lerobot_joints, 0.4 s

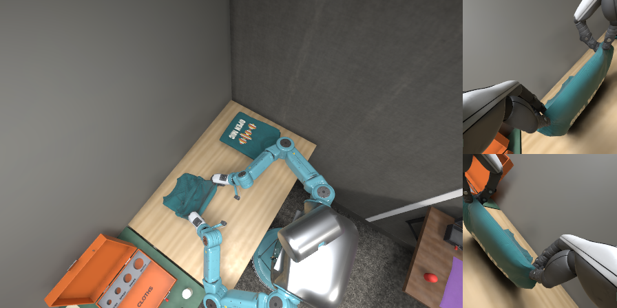R joints 89 40 -78 116 36 -75 68, 581 -115 181, 25 4 -97, 95 16 26, 0, tips 18 37 124, 21 52 126, 9 52 125. L joints 62 26 -44 113 26 -87 40, 584 97 181, 24 -6 -97, -94 24 -25, 2, tips 16 -37 125, 22 -54 126, 4 -52 126. Torso joints 238. Base. Camera 315 177 1385, 21 -37 -91, -89 -46 -2
{"right_j1.pos": 88.9, "right_j2.pos": 40.1, "right_j3.pos": -78.3, "right_j4.pos": 115.6, "right_j5.pos": 36.2, "right_j6.pos": -75.3, "right_j7.pos": 67.6, "right_grip.pos": 0, "right_thumb_x.pos": 17.6, "right_thumb_y.pos": 36.9, "right_thumb_z.pos": 124.3, "right_index_x.pos": 21.4, "right_index_y.pos": 52.4, "right_index_z.pos": 125.9, "right_middle_x.pos": 8.5, "right_middle_y.pos": 51.9, "right_middle_z.pos": 125.0, "left_j1.pos": 62.3, "left_j2.pos": 25.7, "left_j3.pos": -44.3, "left_j4.pos": 113.3, "left_j5.pos": 25.9, "left_j6.pos": -86.7, "left_j7.pos": 40.0, "left_grip.pos": 2, "left_thumb_x.pos": 16.3, "left_thumb_y.pos": -36.6, "left_thumb_z.pos": 124.8, "left_index_x.pos": 21.5, "left_index_y.pos": -54.1, "left_index_z.pos": 126.2, "left_middle_x.pos": 4.2, "left_middle_y.pos": -52.2, "left_middle_z.pos": 125.9, "t1.pos": 237.9, "forward.pos": 0.0, "left.pos": 0.0, "turn_left.pos": 0.0}

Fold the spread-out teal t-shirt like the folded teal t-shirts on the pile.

{"right_j1.pos": 91.0, "right_j2.pos": 40.9, "right_j3.pos": -75.8, "right_j4.pos": 117.6, "right_j5.pos": 34.7, "right_j6.pos": -76.0, "right_j7.pos": 67.6, "right_grip.pos": 0, "right_thumb_x.pos": 20.7, "right_thumb_y.pos": 77.8, "right_thumb_z.pos": 101.2, "right_index_x.pos": 18.2, "right_index_y.pos": 23.6, "right_index_z.pos": 109.6, "right_middle_x.pos": 4.7, "right_middle_y.pos": 39.3, "right_middle_z.pos": 117.0, "left_j1.pos": 65.6, "left_j2.pos": 25.9, "left_j3.pos": -43.4, "left_j4.pos": 115.0, "left_j5.pos": 25.4, "left_j6.pos": -86.5, "left_j7.pos": 40.7, "left_grip.pos": 0, "left_thumb_x.pos": 21.0, "left_thumb_y.pos": -79.1, "left_thumb_z.pos": 100.9, "left_index_x.pos": 18.1, "left_index_y.pos": -24.4, "left_index_z.pos": 109.8, "left_middle_x.pos": 5.1, "left_middle_y.pos": -37.7, "left_middle_z.pos": 117.3, "t1.pos": 238.7, "forward.pos": 0.0, "left.pos": 0.0, "turn_left.pos": 0.0}
